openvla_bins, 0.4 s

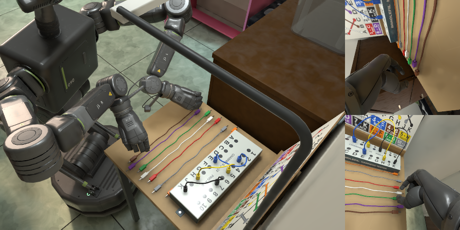R -93 99 912, 14 59 80, 43 69 -58, 8, tips 15 31 124, 15 64 125, 7 43 74, -10 40 66, -22 39 59. L 98 -62 1124, 58 -14 80, -68 -62 39, 8, tips 15 -30 124, 15 -64 125, 7 -43 74, -10 -40 66, -21 -39 60. Base. Camera 900, 0 -62 -79

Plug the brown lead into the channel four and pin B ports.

97 123 143 120 93 121 22 128 128 128 128 128 128 128 128 128 128 128 128 128 128 128 128 128 128 128 128 128 23 128 128 128 128 128 128 128 128 128 128 128 128 128 128 128 128 128 128
